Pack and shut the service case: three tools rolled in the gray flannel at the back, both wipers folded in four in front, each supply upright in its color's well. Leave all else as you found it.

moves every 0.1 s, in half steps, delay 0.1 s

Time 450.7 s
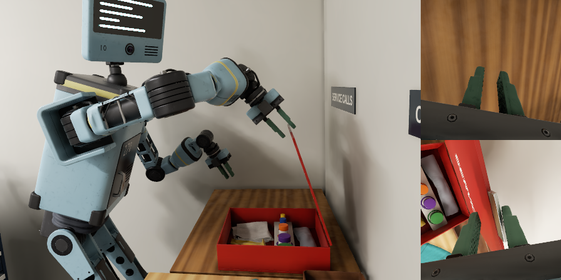C509 R557539495563576488575435485031e477504440 L519605625550587506580457459020e428596646

R451522509
R456520508e491500487
R466516506
R480508505
R490506501500500500500
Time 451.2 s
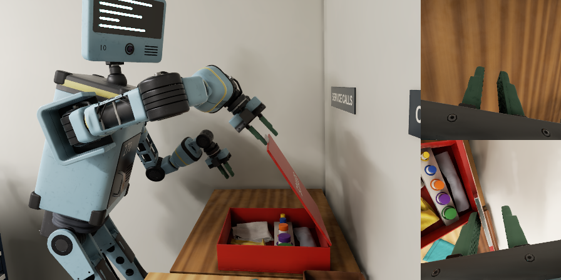C509 R545543497564576488574434485031e474505436 L519605625550586506580457459020e428596646

hold
hold
hold
R494504502
R486510503500500500497
R474520507500500498500
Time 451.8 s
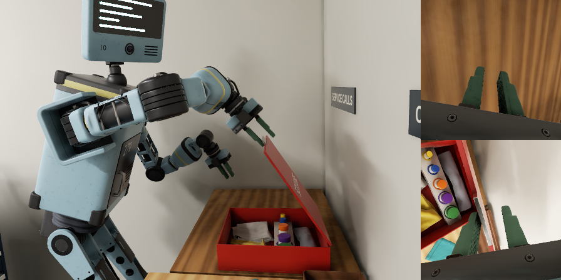C509 R544544498564576488574434485031e474505436 L519605625550587506580457459020e428596646

R464526508
R456532508498500498500
R454534507
R455538510500500498500
R455540510e500510498
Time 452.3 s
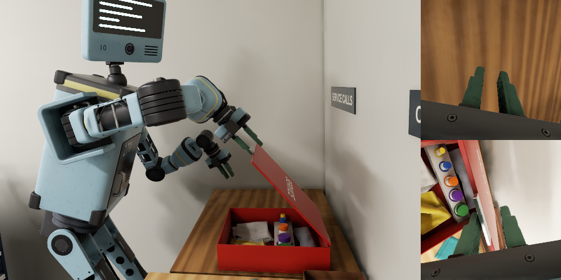C509 R534552500566574487573433486028e473508434 L519605625550587506580457459020e428596646

R458542508
R460544508
R460548508500500500500
R462548508
R464548508500500498500
